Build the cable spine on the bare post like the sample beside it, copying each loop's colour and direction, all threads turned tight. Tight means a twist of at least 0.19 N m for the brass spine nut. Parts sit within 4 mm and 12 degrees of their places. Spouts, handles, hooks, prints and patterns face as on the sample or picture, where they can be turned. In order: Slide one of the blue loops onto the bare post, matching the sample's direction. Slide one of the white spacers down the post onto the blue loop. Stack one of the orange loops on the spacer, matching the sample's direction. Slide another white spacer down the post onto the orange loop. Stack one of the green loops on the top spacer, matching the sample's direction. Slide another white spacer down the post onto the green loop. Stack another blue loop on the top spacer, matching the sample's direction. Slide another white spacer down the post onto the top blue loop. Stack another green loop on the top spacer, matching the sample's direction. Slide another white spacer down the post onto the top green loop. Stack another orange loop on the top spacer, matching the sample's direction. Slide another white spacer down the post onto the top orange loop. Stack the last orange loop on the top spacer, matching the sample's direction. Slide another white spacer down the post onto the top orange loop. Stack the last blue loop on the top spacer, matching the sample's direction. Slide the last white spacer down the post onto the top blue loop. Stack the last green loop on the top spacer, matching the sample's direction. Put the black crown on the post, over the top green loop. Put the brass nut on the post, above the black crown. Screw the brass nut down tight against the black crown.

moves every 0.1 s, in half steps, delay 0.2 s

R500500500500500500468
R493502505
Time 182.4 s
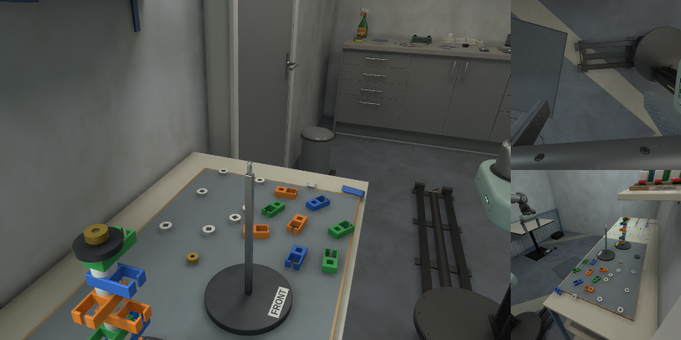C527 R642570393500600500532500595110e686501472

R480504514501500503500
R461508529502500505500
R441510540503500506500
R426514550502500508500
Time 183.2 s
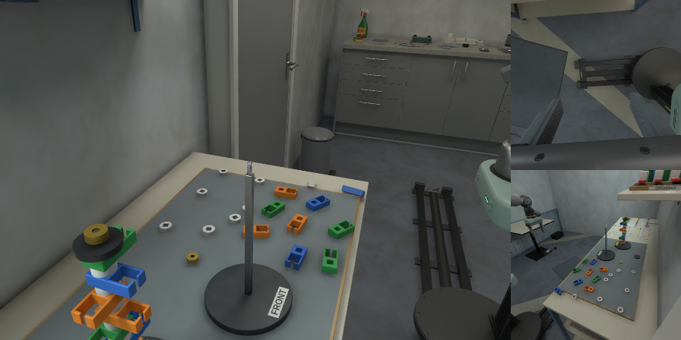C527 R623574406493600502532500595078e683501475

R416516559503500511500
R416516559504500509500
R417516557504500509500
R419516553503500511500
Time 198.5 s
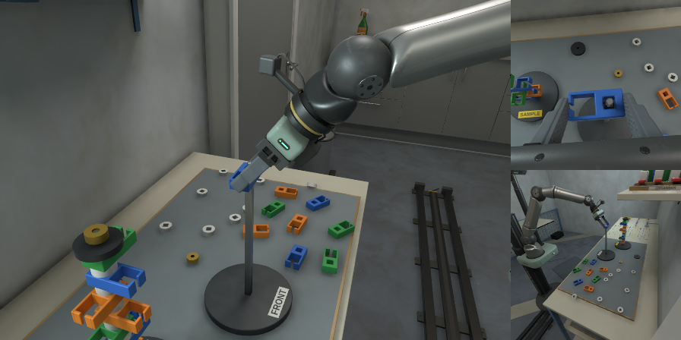C527 R495568379440577522533500594061e619507375

R499582502
R499594502
R499594502
R497594501
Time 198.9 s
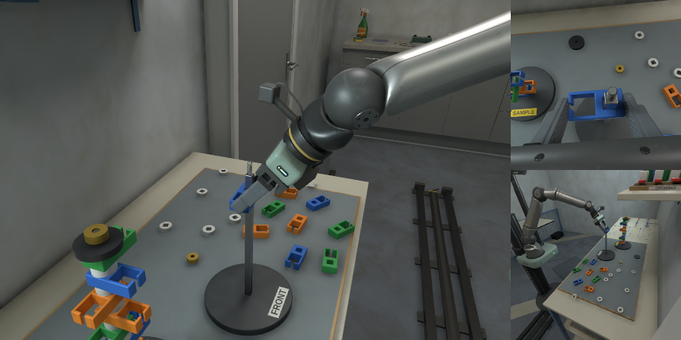C527 R495580379440577522533500594061e616509373

R498594499
R499594502
R499596502
R498594499
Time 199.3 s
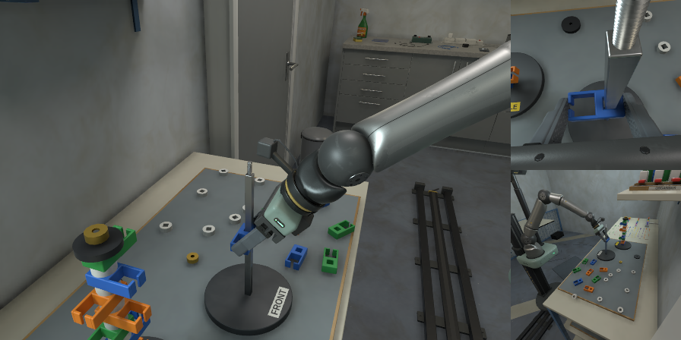C527 R495601379440577522533499594061e610514368

R497592501
R497580501
R499562502
R499540502
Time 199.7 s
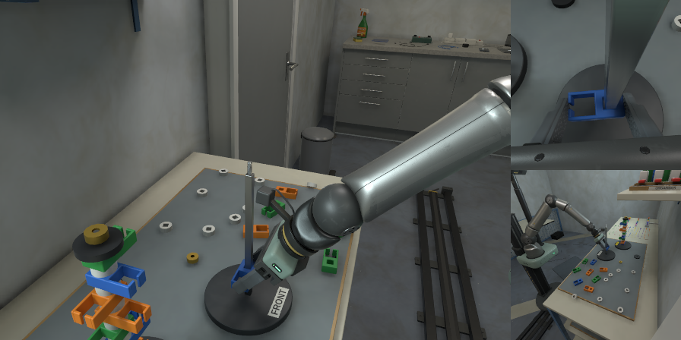C527 R495622379440577522533499594061e603523361

R498522499
R498510499
hold
hold
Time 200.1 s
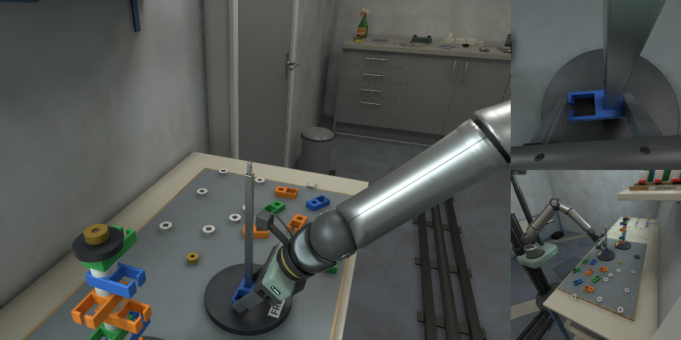C527 R495632379440577522534499594061e599528358

R499500502500500500515
hold
hold
hold
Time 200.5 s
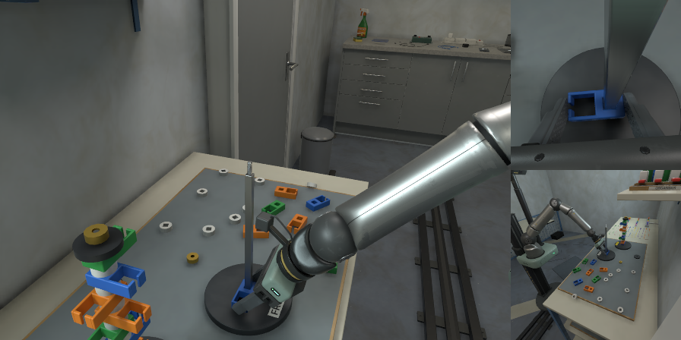C527 R495632379440577522534500594076e599529357

R505492496
R513482493
R525472500500496500500
R533466514500490500500
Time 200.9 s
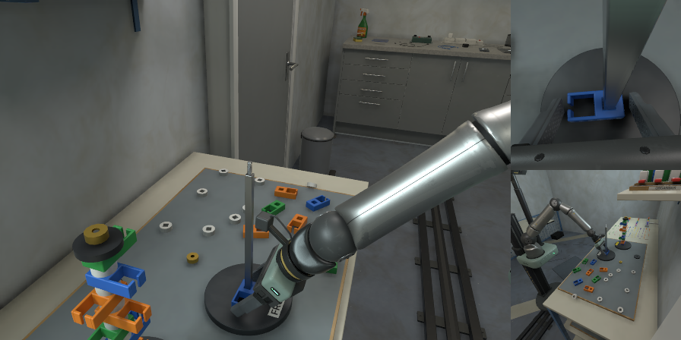C527 R495631379440577522534500594076e599528357

R536468538500482500500
R534478563500474500500
R529488574500470500500
R520492566498474499500
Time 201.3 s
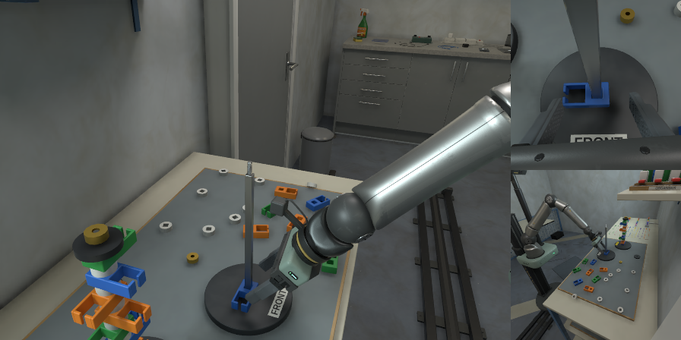C527 R501625382438577517526499597076e605520364

R511494557498476499500
R507496557500478500500
R500498557500480500500
R489498556498482499500
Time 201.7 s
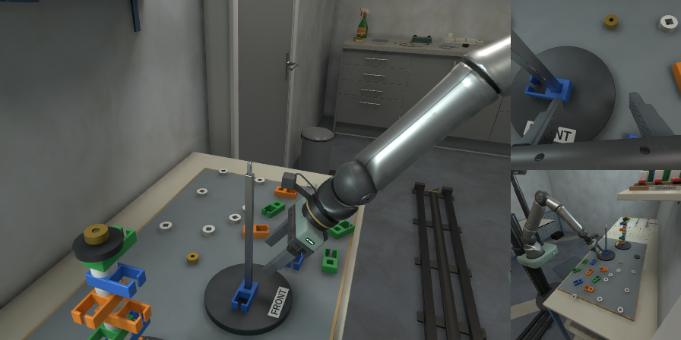C527 R506623397436577504506500600076e607513389

R484498557498482499500
R475496561499482502500
R456496569499480502500
R437496575497480501500
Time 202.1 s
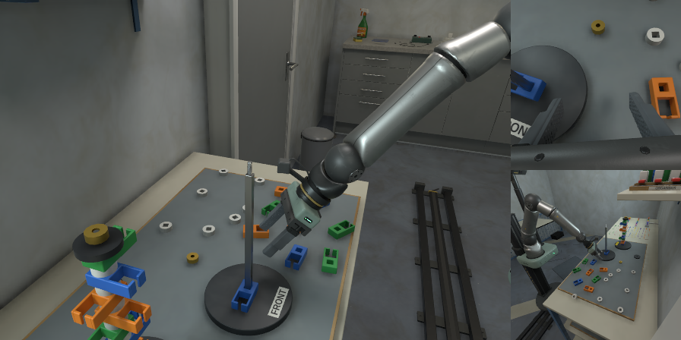C527 R504622409437577495491499600076e609517417

R424494574497484501500
R419496562499488502500
R417502554500490500500
R430510543500494500500
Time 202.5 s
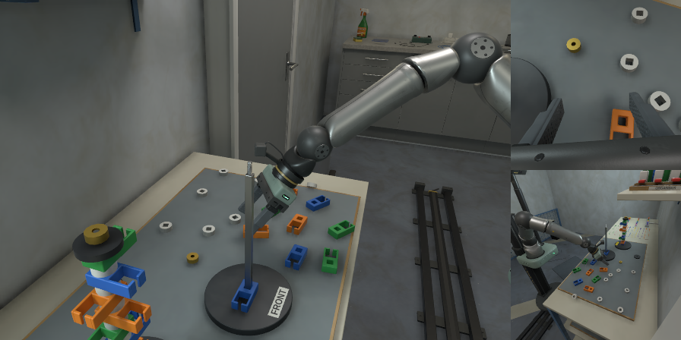C527 R491621425438577485478500597076e608536447

R455518527499496502500
R477516512
R491510504
R498502499502500501500
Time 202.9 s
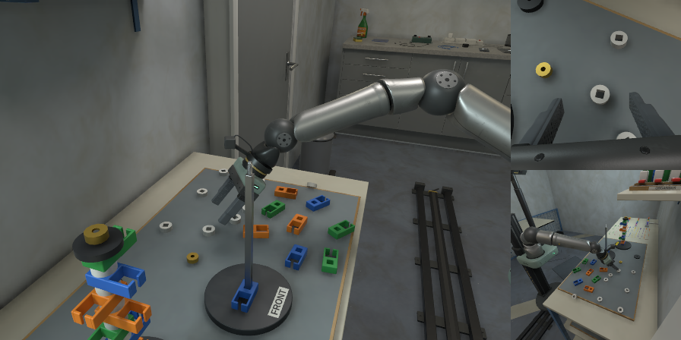C527 R477623434439577481472501596076e600555452

hold
hold
R490512497500504500500
R479524493500506500500
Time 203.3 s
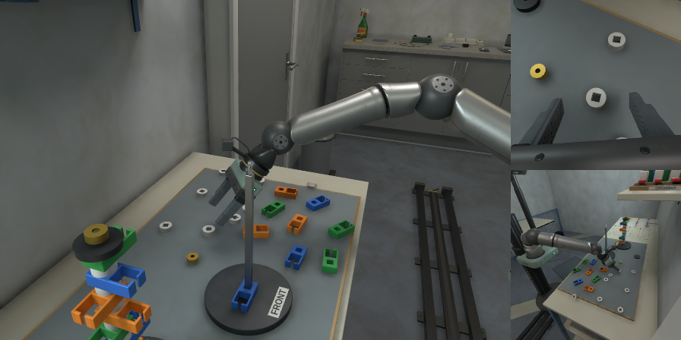C527 R476624435438576482472500596076e599556452

R474536490500506500500
R476542493500508500500
R486538497
R495526497
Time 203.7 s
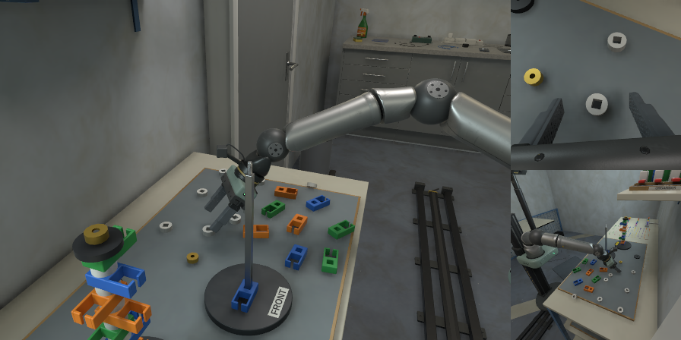C527 R472629434438576484475500597076e595559449

R500512500
hold
hold
hold
